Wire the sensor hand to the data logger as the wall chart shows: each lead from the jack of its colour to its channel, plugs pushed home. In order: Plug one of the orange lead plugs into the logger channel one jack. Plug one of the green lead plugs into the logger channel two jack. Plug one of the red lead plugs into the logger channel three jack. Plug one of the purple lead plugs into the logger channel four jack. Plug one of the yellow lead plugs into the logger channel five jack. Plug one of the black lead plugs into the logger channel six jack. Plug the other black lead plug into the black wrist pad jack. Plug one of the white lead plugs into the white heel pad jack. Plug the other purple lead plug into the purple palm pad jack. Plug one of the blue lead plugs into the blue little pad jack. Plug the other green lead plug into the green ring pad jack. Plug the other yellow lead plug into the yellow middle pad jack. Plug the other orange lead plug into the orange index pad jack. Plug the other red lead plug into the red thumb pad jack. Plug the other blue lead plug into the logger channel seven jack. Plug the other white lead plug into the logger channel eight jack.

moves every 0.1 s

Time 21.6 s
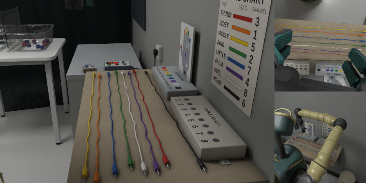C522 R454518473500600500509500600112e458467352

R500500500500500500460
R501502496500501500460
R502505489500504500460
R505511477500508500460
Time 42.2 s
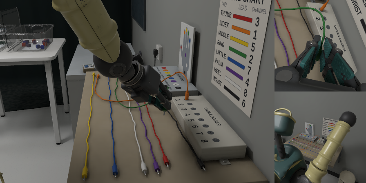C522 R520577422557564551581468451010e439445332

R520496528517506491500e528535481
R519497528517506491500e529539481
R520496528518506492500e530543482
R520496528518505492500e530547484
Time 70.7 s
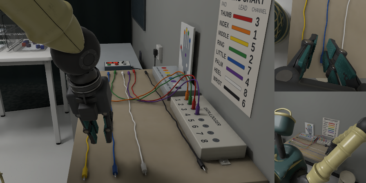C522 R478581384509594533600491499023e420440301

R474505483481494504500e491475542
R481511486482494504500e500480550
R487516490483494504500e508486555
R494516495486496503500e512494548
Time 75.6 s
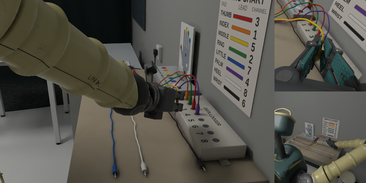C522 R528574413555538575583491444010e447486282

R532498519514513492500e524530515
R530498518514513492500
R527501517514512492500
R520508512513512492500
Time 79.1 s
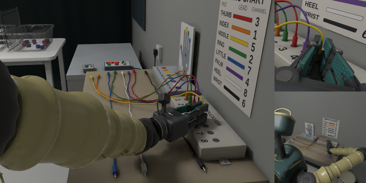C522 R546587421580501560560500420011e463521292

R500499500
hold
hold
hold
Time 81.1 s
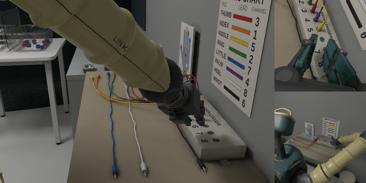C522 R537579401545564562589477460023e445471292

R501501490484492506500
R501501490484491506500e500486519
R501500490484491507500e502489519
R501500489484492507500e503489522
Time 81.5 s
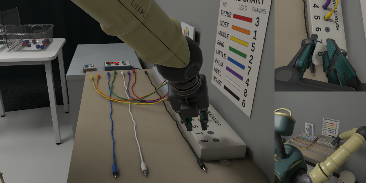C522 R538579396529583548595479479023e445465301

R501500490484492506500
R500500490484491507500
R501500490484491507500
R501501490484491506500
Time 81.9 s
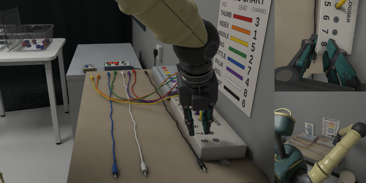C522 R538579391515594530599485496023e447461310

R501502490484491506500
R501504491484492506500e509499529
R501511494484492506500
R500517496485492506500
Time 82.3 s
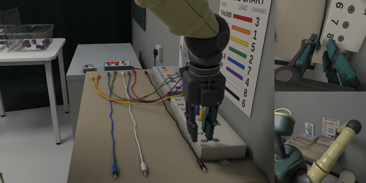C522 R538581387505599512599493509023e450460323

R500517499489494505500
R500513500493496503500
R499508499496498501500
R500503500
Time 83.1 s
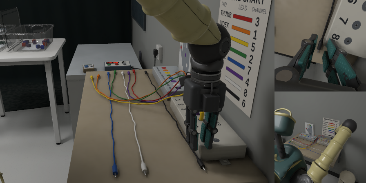C522 R538587386500600500599500516021e454462331

R507501477500503500500e500504484
R505507480
R502515490501501500500
R501523498
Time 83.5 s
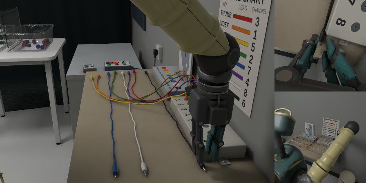C522 R540592379500600501599500513020e455465327

R500527501
R496522500
R492511499
R488503498e497496497
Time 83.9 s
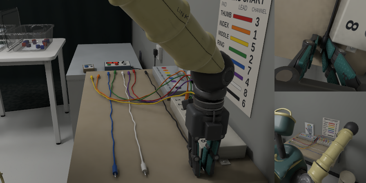C522 R538599378500600501599500513020e457468328

R486500499e495494496
R487500500e495494498
R490500502e497495500
R494500510e500498506
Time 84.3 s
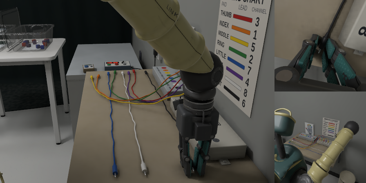C522 R533599379500600500599500513020e455466327

R498501517e503500512
R499502518e504502512
R499502515e503502510
R498502508e502502506
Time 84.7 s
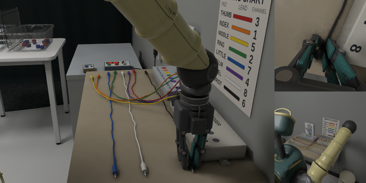C522 R533600386500600500599500513020e456466332

R499501503500500500500e501501502
R500501500500500500480
R500501500
hold
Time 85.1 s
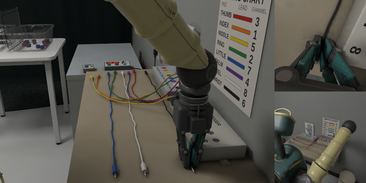C522 R533600386500600500599500513011e456466332

hold
hold
hold
R500496500
R500489500501501500500
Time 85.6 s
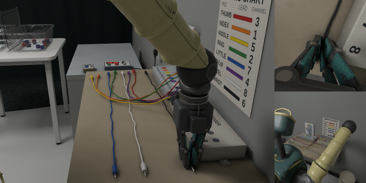C522 R533599386500600500599500513010e456465332

R500476501504502498500
R500466501507504497500e484484477
R501462502511506495500e482486468
R502467504514507494500
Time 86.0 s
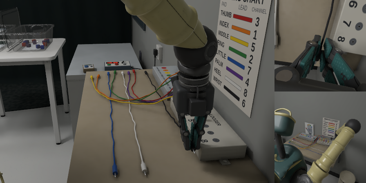C522 R533585387507599512600493505010e450459324

R503478508516508494500
R505488511516509494500
R505494512516509494500
R506496512516508493500
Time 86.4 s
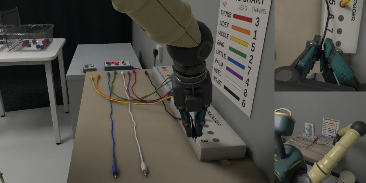C522 R535580391518593533598484490010e445459312

R505496512516508493500
R505496512516509493500e498513474
R505497512516509493500
R506497512516508493500
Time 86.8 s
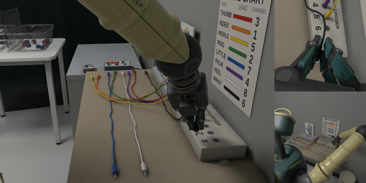C522 R537578396532580550594479473010e444463302

R506496513516508493500
R506496512516509493500
R505497512516509493500
R505497512517509493500
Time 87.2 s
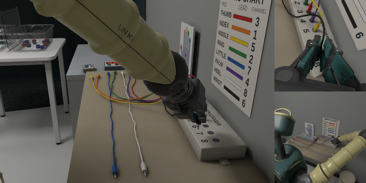C522 R540576401547563562587478456010e445469295

R505497512516508493500
R505497511516508493500
R505496512516509492500
R506496512516509492500e509528489
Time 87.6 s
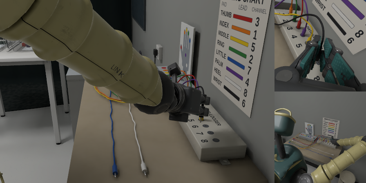C522 R542574406561542567578482441010e448480288

R505496512516508493500e510530491
R505497512516508493500e511535491
R505498511516509493500
R505500510516509493500
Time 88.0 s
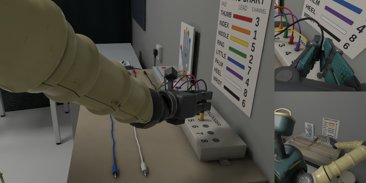C522 R545573411572520566568490428010e452493285

R504507508516508493500
R502515506515508493500
R501517503511506494500
R500514502507504496500
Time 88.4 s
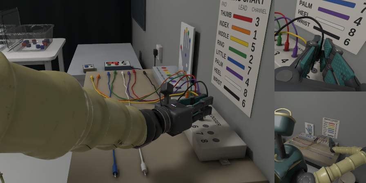C522 R546578413580502560560499420010e457512284

R499507501
hold
hold
hold
hold
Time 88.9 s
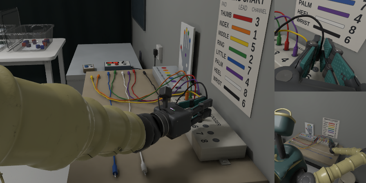C522 R546579413580500559559500420010e458516284

R502505499501500500500
R504510497
R504511498500500500500
R501507500
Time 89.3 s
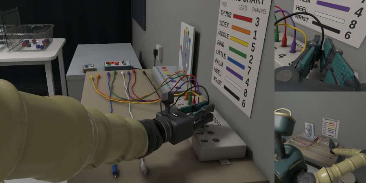C522 R547583412580500560560500420010e459519284

R499506501
R499507500
R500509500
R500511501
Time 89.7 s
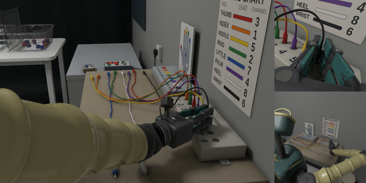C522 R547586412580499559559500420010e459521284

R500511501
R500512501e502505502
Re502502503
hold
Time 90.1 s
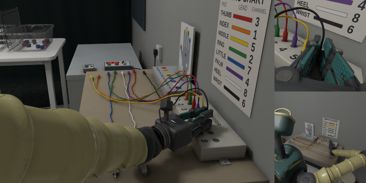C522 R547587412581498559559500419010e460523285

R500503501
R500499501
R500498501
hold
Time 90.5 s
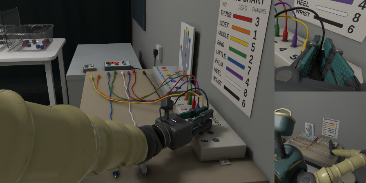C522 R547587412581500559559500419010e459522285

hold
R500498501500500500514
R500498501500500500513
hold
hold
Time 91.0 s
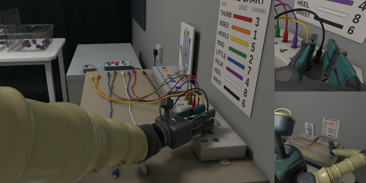C522 R547586412580500559559500420023e459521285

R500501499
hold
hold
hold
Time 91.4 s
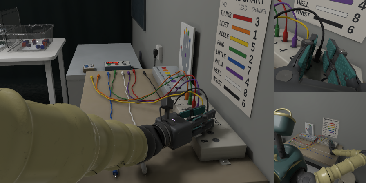C522 R547587412580500559559500420023e459521285

R494497496
R488493491499499499500
R481485485495497497500
R477478482491495495509
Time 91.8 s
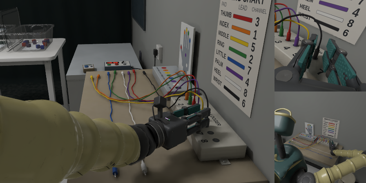C522 R541582407579501561561494421023e456518280

R478477488488493494500
R481480497485491493500
R484485506484491493500e492463504
R486488510484491494500
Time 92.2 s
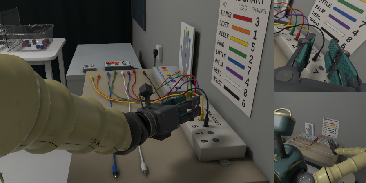C522 R533575406571507570569472433032e449504276

R486489512483491494500
R486489511483491494500
R486490512484491494500
R486491512484491495500
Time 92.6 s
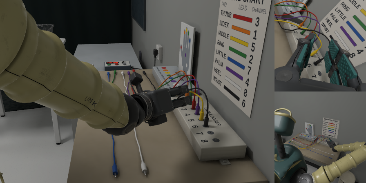C522 R527570411563519576573451452032e447488281

R485491512483491496500
R486491510483491497500
R486491511483490497500
R486493510483490497500e490464523
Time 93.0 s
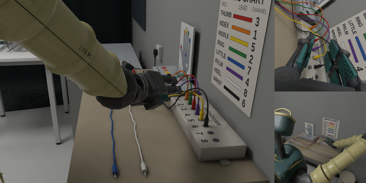C522 R521567415554533577574439474032e443472289

R486493511484490497500
R486492511484490498500
R487494510484490499500
R487495509484489499500
